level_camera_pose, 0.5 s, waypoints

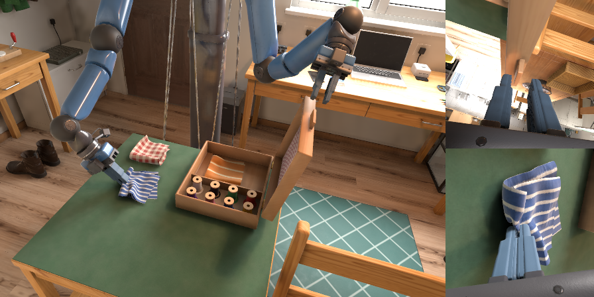R -263 658 651, 62 78 -6, 78 -62 2, 3. L 280 335 669, -31 68 -67, 95 17 -27, 22. Base. Camera 1465, 5 62 79, 100 -8 0
R434665413562578494578438502003 L570584417469568433595517473022 B500500500

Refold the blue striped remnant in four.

R435665413561579497579439508004
